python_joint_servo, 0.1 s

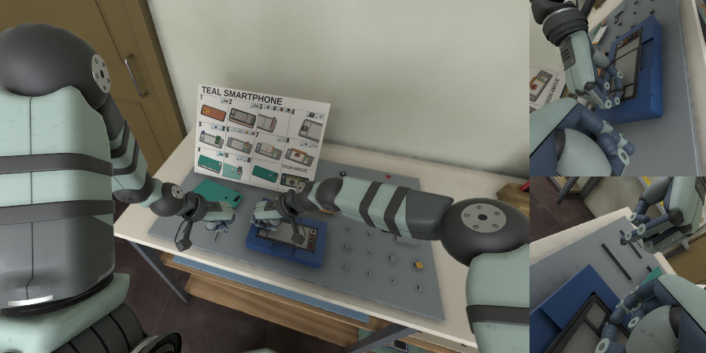R joints 99 -3 58 78 18 -18 -90, 447 159 45, 1 4 -100, -8 100 4, 0, tips 15 29 91, 16 46 92, 6 37 56, -8 35 50. L joints 139 19 -27 133 -41 7 -77, 384 248 76, 0 0 -100, -73 68 0, 0, tips 18 -37 67, 15 -41 105, 5 -36 62, -8 -33 56. Torso joints 761. Base. Head 22 48. Camera 128 31 642, 62 25 -74, 37 -93 0
right.servo_j([1.724, -0.052, 1.010, 1.366, 0.320, -0.319, -1.572])
right.gripper.move(0.000)
right.move_thumb(0.015, 0.029, 0.091)
right.move_index(0.016, 0.046, 0.092)
right.move_middle(0.006, 0.037, 0.056)
right.move_ring(-0.008, 0.035, 0.050)
left.servo_j([2.418, 0.338, -0.467, 2.321, -0.707, 0.128, -1.340])
left.gripper.move(0.000)
left.move_thumb(0.018, -0.037, 0.067)
left.move_index(0.015, -0.041, 0.105)
left.move_middle(0.005, -0.036, 0.062)
left.move_ring(-0.008, -0.033, 0.056)
torso.move(0.761)
base.move(0.000, 0.000, 0.000)
head.move(0.380, 0.835)

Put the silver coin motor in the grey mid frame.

right.gripper.move(0.001)
right.move_thumb(0.015, 0.028, 0.091)
right.move_index(0.016, 0.047, 0.092)
left.move_thumb(0.018, -0.037, 0.068)
left.move_index(0.014, -0.041, 0.105)
